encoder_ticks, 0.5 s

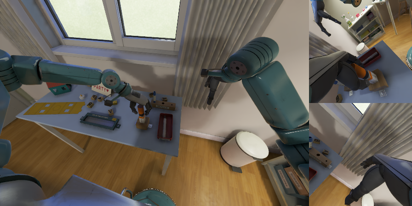R joints 73 19 -45 105 33 -109 50, 565 -107 247, 0 0 -100, 100 0 0, 96, tips 15 -12 123, 21 106 124, 4 106 125. L joints 113 56 -121 111 109 -35 -31, 468 185 122, 0 1 -100, -31 95 1, 37, tips 15 -21 124, 24 -73 126, 7 -73 125. Torso joints 252. Base. Camera 167 23 546, 66 20 -73, 29 -96 0
2880,2265,1541,3239,2426,811,2616,96,15,-12,123,21,106,124,4,106,125,3338,2683,670,3310,3287,1646,1693,37,15,-21,124,24,-73,126,7,-73,125,252,0,0,2048

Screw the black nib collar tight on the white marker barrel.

2880,2265,1540,3240,2426,811,2616,96,15,-12,123,21,106,124,4,106,125,3259,2727,762,3476,2689,1543,2562,37,15,-21,124,24,-73,126,7,-73,125,252,0,0,2048
